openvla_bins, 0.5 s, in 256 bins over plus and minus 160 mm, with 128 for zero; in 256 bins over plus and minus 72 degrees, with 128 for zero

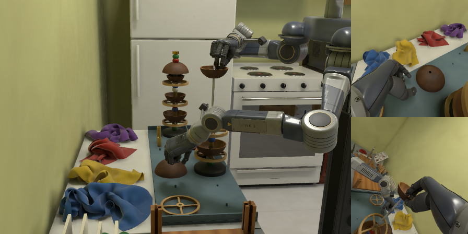R 159 -176 1356, -34 91 -22, -41 -35 -84, 0, tips 14 39 124, 23 55 125, 5 53 126, -10 43 56, -22 42 50. L 5 150 1310, 0 75 66, 100 2 -2, 17, tips 15 -24 124, 15 -70 126, 7 -43 74, -10 -40 66, -21 -39 60. Base. Camera 601, 1 -96 -28

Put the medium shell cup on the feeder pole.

127 209 152 128 128 128 0 128 128 128 128 127 128 128 127 128 128 128 128 128 128 128 128 128 128 128 128 128 45 128 128 128 128 128 128 128 128 128 128 128 128 128 128 128 128 128 128
